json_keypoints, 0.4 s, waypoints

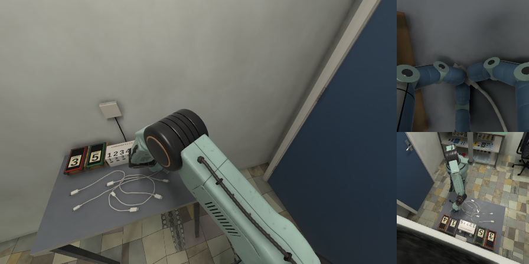R 561 201 6, 38 -34 -86, -64 57 -51, 8, tips 0 -7 132, 13 7 133, -13 7 133. Base. Camera 50 184 713, 68 -23 -70, -32 -95 0
{"arm": {"points": [514.9, 241.9, 108.7, 569.7, 193.2, 12.7, 551.8, 209.2, -1.5], "thumb": [0.0, -6.5, 132.2], "index": [12.8, 6.6, 132.7], "middle": [-13.2, 6.9, 132.8]}, "base": [0.0, 0.0, 0.000]}

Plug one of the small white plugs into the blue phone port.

{"arm": {"points": [514.6, 241.9, 112.5, 566.9, 195.6, 14.4, 554.1, 207.1, 4.2], "thumb": [0.0, -4.7, 129.7], "index": [5.2, 3.3, 128.1], "middle": [-5.7, 3.2, 128.0]}}
